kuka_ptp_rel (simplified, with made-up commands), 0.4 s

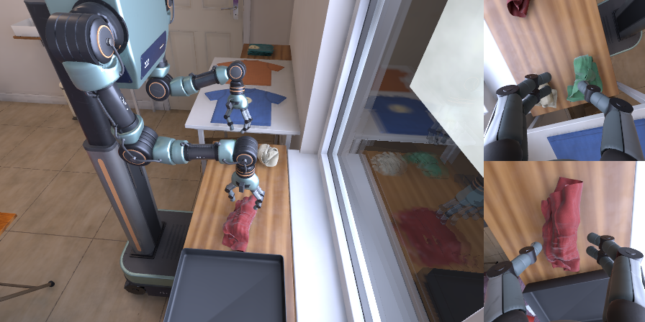R joints -1 -10 97 -7 -96 11, 413 -174 106, 0 6 -100, 98 -20 -1, 69, tips 0 -44 145, 12 43 147, -12 43 147. L joints -11 -6 119 8 -107 -24, 358 159 183, 4 -24 -97, -91 40 -13, 40, tips 0 29 145, 12 -28 146, -12 -28 147. Torso joints 826. Base. Camera 447 -802 846, -5 75 -66, 100 8 1

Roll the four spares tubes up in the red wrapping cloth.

R: PTP_REL {A1 -0.13, A2 0.24, A3 0.17, A4 0.34, A5 -0.01, A6 0.01}
R: GRIP(69.8)
L: PTP_REL {A1 -0.13, A2 -0.55, A3 0.20, A4 -0.65, A5 -0.07, A6 -0.32}
L: GRIP(40.3)
SET_base({forward 0.2, left -0.6, turn_left 0.00})
